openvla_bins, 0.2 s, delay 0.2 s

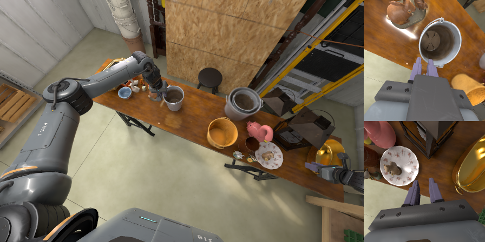R 708 243 690, 1 1 100, 100 -10 -1, 26. L -118 -169 798, 12 22 97, 99 -4 -12, 17. Base. Camera 1664, 0 -36 -93

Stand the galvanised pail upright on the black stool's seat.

128 128 128 128 128 128 71 161 160 110 139 143 203 47 128 128 128
